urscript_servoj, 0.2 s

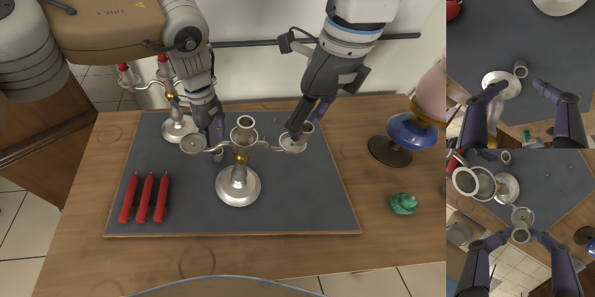R joints 139 16 -111 110 -68 40 -128, 342 -147 255, 0 0 -100, 65 -76 0, 24, tips 0 -20 146, 0 20 146. L joints 101 -6 -106 60 -70 24 -40, 437 9 97, -7 -20 -98, 95 -33 0, 42, tips 0 30 146, 0 -29 147. Torso joints 450. Base. Head -1 54. Camera 100 -2 530, 59 -1 -81, -1 -100 0
servoj([2.4236, 0.2814, -1.9417, 1.9121, -1.1799, 0.6901, -2.2279]) # right
rq_move(207) # right
set_thumb([0.000, -0.020, 0.146]) # right
set_index([0.000, 0.020, 0.146]) # right
servoj([1.7649, -0.1056, -1.8468, 1.0421, -1.2255, 0.4169, -0.6945]) # left
rq_move(170) # left
set_thumb([0.000, 0.030, 0.146]) # left
set_index([0.000, -0.029, 0.147]) # left
set_torso([0.450])
set_base([0.000, 0.000, 0.0000])
set_head([-0.0124, 0.9374])

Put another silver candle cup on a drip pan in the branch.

servoj([2.4091, 0.2534, -1.9577, 1.8734, -1.1812, 0.6856, -2.2491]) # right
rq_move(236) # right
set_thumb([0.000, -0.011, 0.143]) # right
set_index([0.000, 0.008, 0.142]) # right
rq_move(169) # left
